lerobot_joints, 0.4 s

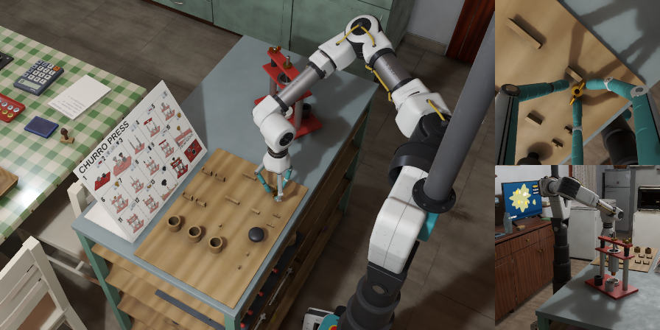R joints 96 46 -122 110 -96 64 54, 418 -166 23, 0 0 -100, -98 -18 0, 30, tips 0 -21 199, 19 11 200, -19 11 200. Torso joints 455. Base. Camera -22 767 1461, 31 -54 -78, -87 -50 0
{"j1.pos": 96.5, "j2.pos": 46.0, "j3.pos": -121.5, "j4.pos": 109.9, "j5.pos": -95.7, "j6.pos": 63.6, "j7.pos": 53.9, "grip.pos": 17, "thumb_x.pos": 0.0, "thumb_y.pos": -21.5, "thumb_z.pos": 199.5, "index_x.pos": 18.7, "index_y.pos": 10.8, "index_z.pos": 199.5, "middle_x.pos": -18.9, "middle_y.pos": 10.9, "middle_z.pos": 199.5, "t1.pos": 455.3, "forward.pos": 0.0, "left.pos": 0.0, "turn_left.pos": 0.0}

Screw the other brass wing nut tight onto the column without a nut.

{"j1.pos": 96.3, "j2.pos": 46.0, "j3.pos": -121.5, "j4.pos": 109.9, "j5.pos": -95.9, "j6.pos": 63.4, "j7.pos": 53.9, "grip.pos": 12, "thumb_x.pos": 0.0, "thumb_y.pos": -16.1, "thumb_z.pos": 199.5, "index_x.pos": 14.5, "index_y.pos": 7.7, "index_z.pos": 199.5, "middle_x.pos": -14.7, "middle_y.pos": 8.8, "middle_z.pos": 199.5, "t1.pos": 455.4, "forward.pos": 0.0, "left.pos": 0.1, "turn_left.pos": 0.0}
